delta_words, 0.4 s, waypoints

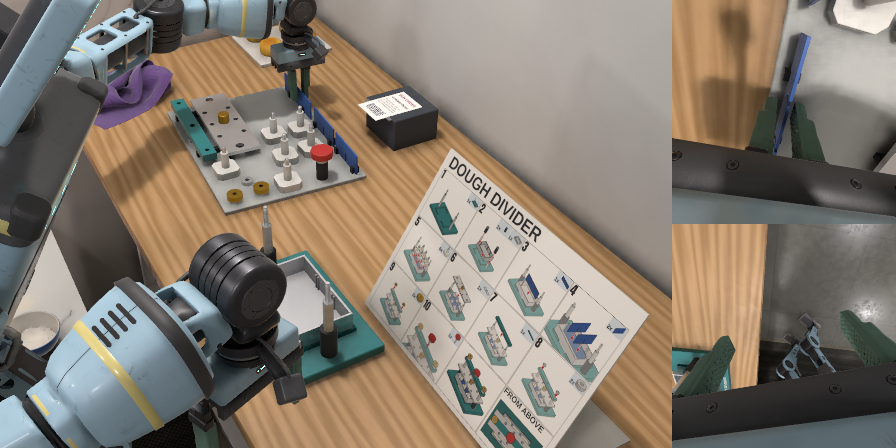R -97 731 593, 0 100 0, -65 0 -76, 110. L -92 927 1685, 0 100 0, -91 0 -41, 16. Base. Camera 1789, -1 61 79, 100 1 0

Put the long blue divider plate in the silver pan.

R right 0 L right 0 close 16 B500500500
